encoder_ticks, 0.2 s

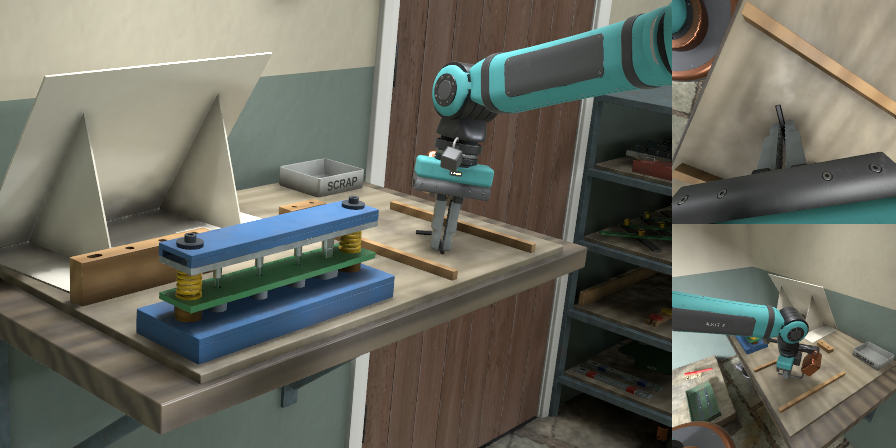R joints -13 -6 115 9 73 33, 551 142 26, -7 13 -99, 39 92 9, 6. Base. Camera -734 896 493, 87 -39 -29, -39 -92 7
1905,1981,3357,2145,2882,2420,6,0,0,2048

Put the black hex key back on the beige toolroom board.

1904,1981,3358,2145,2881,2420,0,0,0,2048
